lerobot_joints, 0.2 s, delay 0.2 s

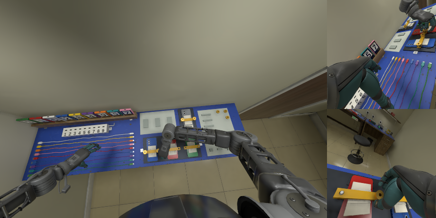R joints 30 28 -81 97 73 -74 -91, 215 -22 43, -1 0 -100, -89 45 1, 38, tips 15 17 125, 24 70 125, 6 71 125, -10 40 66. L joints 40 106 -100 124 -7 2 66, 252 414 155, 0 0 -100, -82 57 0, 96, tips 15 12 123, 21 -106 124, 4 -106 125, -13 -107 122. Torso joints 584. Base. Head -9 69. Camera 215 -9 864, 36 -5 -93, -15 -99 0
{"right_j1.pos": 30.1, "right_j2.pos": 27.5, "right_j3.pos": -81.4, "right_j4.pos": 97.1, "right_j5.pos": 73.2, "right_j6.pos": -74.3, "right_j7.pos": -90.8, "right_grip.pos": 40, "right_thumb_x.pos": 14.9, "right_thumb_y.pos": 16.8, "right_thumb_z.pos": 124.7, "right_index_x.pos": 23.7, "right_index_y.pos": 69.9, "right_index_z.pos": 124.9, "right_middle_x.pos": 6.0, "right_middle_y.pos": 70.5, "right_middle_z.pos": 124.7, "right_ring_x.pos": -10.0, "right_ring_y.pos": 39.9, "right_ring_z.pos": 65.9, "left_j1.pos": 40.2, "left_j2.pos": 106.3, "left_j3.pos": -99.7, "left_j4.pos": 124.5, "left_j5.pos": -7.4, "left_j6.pos": 1.8, "left_j7.pos": 65.8, "left_grip.pos": 100, "left_thumb_x.pos": 15.0, "left_thumb_y.pos": 12.0, "left_thumb_z.pos": 123.1, "left_index_x.pos": 21.1, "left_index_y.pos": -105.7, "left_index_z.pos": 124.2, "left_middle_x.pos": 4.0, "left_middle_y.pos": -106.2, "left_middle_z.pos": 125.3, "left_ring_x.pos": -12.5, "left_ring_y.pos": -106.9, "left_ring_z.pos": 121.5, "t1.pos": 583.6, "forward.pos": 0.0, "left.pos": 0.0, "turn_left.pos": 0.0, "pan.pos": -8.6, "tilt.pos": 68.7}

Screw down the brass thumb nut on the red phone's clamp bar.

{"right_j1.pos": 37.8, "right_j2.pos": 18.4, "right_j3.pos": -89.4, "right_j4.pos": 89.3, "right_j5.pos": 74.4, "right_j6.pos": -89.4, "right_j7.pos": -113.9, "right_grip.pos": 9, "right_thumb_x.pos": 15.2, "right_thumb_y.pos": 23.6, "right_thumb_z.pos": 125.0, "right_index_x.pos": 23.9, "right_index_y.pos": 70.2, "right_index_z.pos": 125.8, "right_middle_x.pos": 6.0, "right_middle_y.pos": 69.2, "right_middle_z.pos": 125.4, "right_ring_x.pos": -10.0, "right_ring_y.pos": 39.9, "right_ring_z.pos": 66.6, "left_j1.pos": 40.3, "left_j2.pos": 106.4, "left_j3.pos": -99.8, "left_j4.pos": 124.5, "left_j5.pos": -7.4, "left_j6.pos": 1.8, "left_j7.pos": 65.8, "left_grip.pos": 100, "left_thumb_x.pos": 15.0, "left_thumb_y.pos": 12.0, "left_thumb_z.pos": 123.1, "left_index_x.pos": 21.1, "left_index_y.pos": -105.6, "left_index_z.pos": 124.2, "left_middle_x.pos": 4.0, "left_middle_y.pos": -106.2, "left_middle_z.pos": 125.3, "left_ring_x.pos": -12.6, "left_ring_y.pos": -106.9, "left_ring_z.pos": 121.5, "t1.pos": 583.7, "forward.pos": 0.0, "left.pos": 0.0, "turn_left.pos": 0.0, "pan.pos": -8.8, "tilt.pos": 68.7}
